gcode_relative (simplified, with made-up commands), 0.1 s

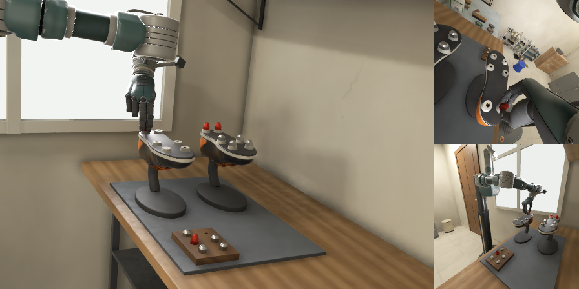R 494 -125 200, 1 0 -100, -62 -79 0, 11, tips 14 33 124, 25 59 126, 6 58 125, -10 43 56, -22 42 51. Base. Camera -385 -1273 533, 69 68 -25, 72 -69 10

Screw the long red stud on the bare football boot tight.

G91 G1 X0.6 Y0.0 Z-0.2 A0.1 B-0.1 C-8.0 S0.0
